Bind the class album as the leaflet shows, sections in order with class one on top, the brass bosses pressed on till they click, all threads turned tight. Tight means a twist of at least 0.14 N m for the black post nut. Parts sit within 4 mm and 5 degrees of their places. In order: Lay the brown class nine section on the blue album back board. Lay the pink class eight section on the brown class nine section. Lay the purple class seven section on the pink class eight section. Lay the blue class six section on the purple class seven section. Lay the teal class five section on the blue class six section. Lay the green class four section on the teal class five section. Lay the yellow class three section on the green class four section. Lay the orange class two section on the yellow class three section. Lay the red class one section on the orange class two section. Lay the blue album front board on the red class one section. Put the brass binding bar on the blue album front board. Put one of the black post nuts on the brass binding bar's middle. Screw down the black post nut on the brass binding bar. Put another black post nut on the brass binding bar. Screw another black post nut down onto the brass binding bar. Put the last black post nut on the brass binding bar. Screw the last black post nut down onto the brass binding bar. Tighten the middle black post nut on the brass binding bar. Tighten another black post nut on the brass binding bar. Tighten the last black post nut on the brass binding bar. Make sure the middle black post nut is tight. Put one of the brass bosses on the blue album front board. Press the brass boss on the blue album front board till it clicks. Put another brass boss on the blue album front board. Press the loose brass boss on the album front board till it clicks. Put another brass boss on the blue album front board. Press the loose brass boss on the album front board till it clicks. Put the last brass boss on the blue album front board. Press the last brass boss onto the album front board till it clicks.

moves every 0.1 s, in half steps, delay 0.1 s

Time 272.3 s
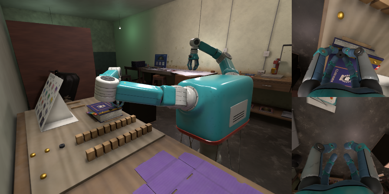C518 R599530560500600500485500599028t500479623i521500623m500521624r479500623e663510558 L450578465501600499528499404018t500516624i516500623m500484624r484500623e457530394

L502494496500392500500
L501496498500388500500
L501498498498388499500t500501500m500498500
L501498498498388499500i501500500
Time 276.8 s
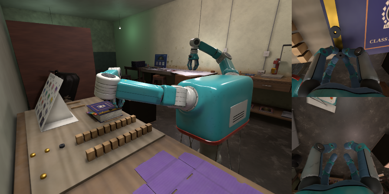C518 R599530560500600500485500599028t500479623i521500623m500521624r479500623e663510558 L450578465501600499403501525016t500514622i514500623m500485622r485500623e457528393

L501496498502612501500
L501496498503612499500
L503496499503612499500
L503496499502612501500
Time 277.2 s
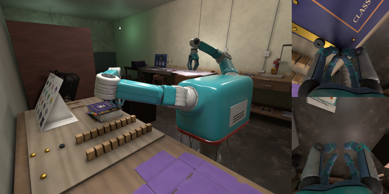C518 R599530560500600500485500599028t500479623i521500623m500521624r479500623e663510558 L450578465501600499462501592016t500515622i514500623m500486622r485500623e457528393

L503496499502612501500e500500500
L503496499502612501500
L501496498502612501500
L501496498500612500500
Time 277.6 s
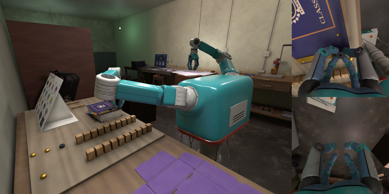C518 R599530560500600500485500599028t500479623i521500623m500521624r479500623e663510558 L450578465501600500542500591016t500515622i514500623m500486622r485500623e457529393

L501496498500612500500
L501496498502612501500e501498498
L502496496502612501500
L502496496502610501500
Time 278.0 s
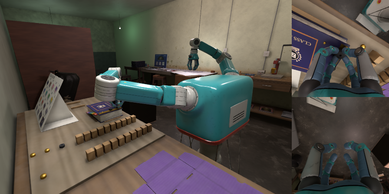C518 R599530560500600500485500599028t500479623i521500623m500521624r479500623e663510558 L450578465500600499595500530016t500515622i514500623m500486622r485500623e457529394

L501496498500612500500
L501496498500612500500
L501496498500612500500
L501496498502612501500e501498498
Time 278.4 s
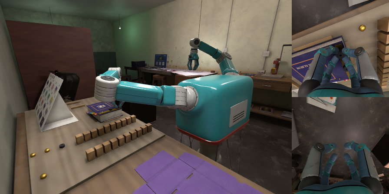C518 R599530560500600500485500599028t500479623i521500623m500521624r479500623e663510558 L450578465500600499587499451016t500515622i514500623m500486622r485500623e457530394

L501496498502610501500t500488494i480500488m500519489r520500489
L501494498500582500500t500494498i490500496m500509496r509500496
L501494498500542500500t500501500i501500500m500499500r499500500
L501494498500484500500t500502500i502500500m500498500r498500500
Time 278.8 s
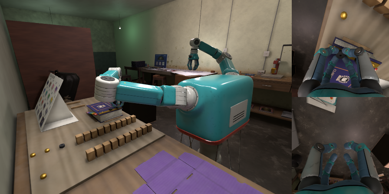C518 R599530560500600500485500599028t500479623i521500623m500521624r479500623e663510558 L450578465500600499531499405016t500515623i514500623m500485623r485500623e457531394

L501492498500428500500t500503499i502500499m500497499r497500499
L501492498498396499500i502500499m500498499
L501494498498388499500r498500500
L501498498500386500500
